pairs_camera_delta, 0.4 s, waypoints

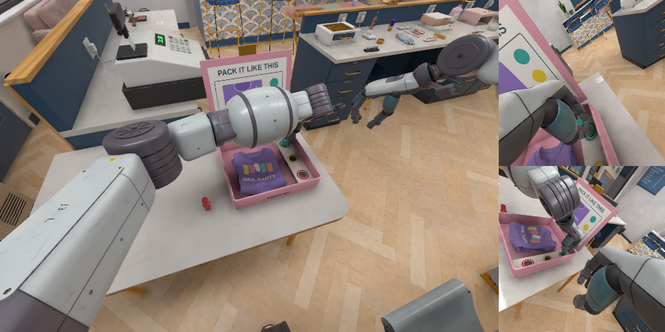R 387 -154 639, 0 62 78, -76 -50 40, 25, tips 21 35 154, 30 81 155, 6 81 154. L 158 -132 779, -1 61 79, 37 74 -56, 10, tips 22 -43 153, 30 -72 154, 5 -75 155. Base. Head -20 52. Camera 621, 0 -62 -79

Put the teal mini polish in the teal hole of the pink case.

R: thumb thumb_x=+0 thumb_y=+0 thumb_z=+0 index index_x=+0 index_y=+0 index_z=+0 middle middle_x=+0 middle_y=+0 middle_z=+1 | L: position x=+0 y=+5 z=+6 grip=-10 thumb thumb_x=-1 thumb_y=-7 thumb_z=-2 index index_x=+1 index_y=+2 index_z=-1 middle middle_x=+1 middle_y=+6 middle_z=-3 | base forward=+0 left=+0 turn_left=+0.0 | head pan=+0.1 tilt=+0.0
